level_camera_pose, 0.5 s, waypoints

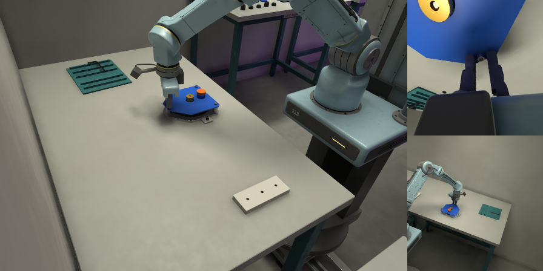R -76 495 784, 0 100 0, 20 0 -98, 17. Base. Camera 543, 4 62 78, 100 -6 0
R481624446500600500520500402017 B500500500

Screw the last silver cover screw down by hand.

R479623444501600499598499481017
